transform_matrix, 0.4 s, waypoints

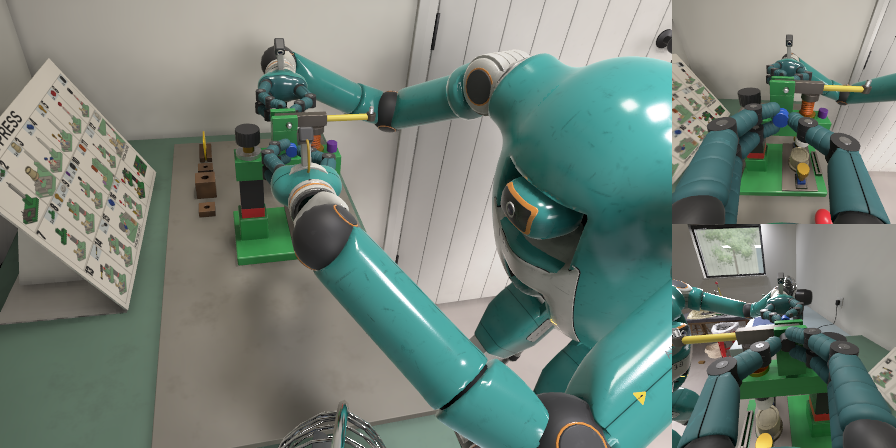R 446 -300 253, 23 97 1, 97 -23 0, 5, tips 0 -11 144, 12 10 145, -12 13 145. L 475 -174 245, -17 -98 -11, -98 17 -1, 6, tips 0 12 145, 12 -12 146, -12 -11 146. Base. Camera 674 430 599, -33 -72 -61, -92 38 5
right matrix: -0.003 0.973 0.232 0.446 -0.015 -0.232 0.973 -0.300 1.000 -0.001 0.015 0.253; gripper: 0.005; thumb: 0.000 -0.011 0.144; index: 0.012 0.010 0.145; middle: -0.012 0.013 0.145
left matrix: -0.032 -0.985 -0.172 0.475 -0.101 0.174 -0.979 -0.174 0.994 -0.014 -0.106 0.245; gripper: 0.006; thumb: 0.000 0.012 0.145; index: 0.012 -0.012 0.146; middle: -0.012 -0.011 0.146
base: 0.000 0.000 0.000

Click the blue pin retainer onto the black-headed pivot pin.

right matrix: 0.001 0.972 0.233 0.447 -0.013 -0.233 0.972 -0.301 1.000 -0.004 0.012 0.250; gripper: 0.000; thumb: 0.000 0.008 0.134; index: 0.012 -0.004 0.139; middle: -0.012 -0.009 0.134
left matrix: -0.010 -0.985 -0.169 0.468 -0.001 0.169 -0.986 -0.197 1.000 -0.009 -0.002 0.256; gripper: 0.000; thumb: 0.000 0.002 0.141; index: 0.012 -0.002 0.142; middle: -0.012 -0.003 0.143
